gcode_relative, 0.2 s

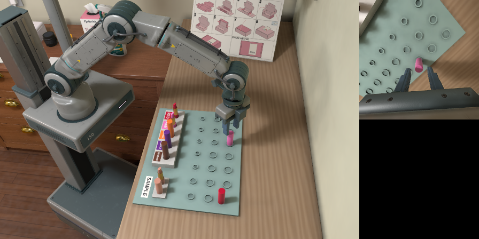R 657 140 95, 0 0 -100, 34 94 0, 37. Camera 927 -548 912, -39 57 -72, 86 51 -6

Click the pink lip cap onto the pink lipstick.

G91 G1 X0.2 Y-0.8 Z-5.1
